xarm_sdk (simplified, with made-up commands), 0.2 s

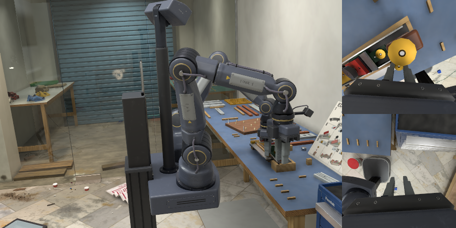R 302 -400 1089, 0 0 -100, 16 -99 0, 23. L 446 48 930, 0 0 -100, -58 -81 0, 24. Base. Camera -147 -1337 1499, 10 97 -24, 99 -12 -6
right.set_servo_cartesian([301.9, -400.2, 1088.9, -179.8, 0.0, 9.0])
right.set_gripper_position(176)
left.set_servo_cartesian([446.3, 48.3, 930.2, -180.0, -0.1, -35.6])
left.set_gripper_position(183)
base.move(0.0, 0.0, 0.0)

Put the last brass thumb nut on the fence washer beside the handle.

right.set_servo_cartesian([301.9, -400.1, 1088.9, -179.9, 0.0, 9.0])
left.set_servo_cartesian([446.7, 48.4, 929.6, -180.0, 0.0, -59.6])
left.set_gripper_position(152)
base.move(0.2, 0.0, 0.0)
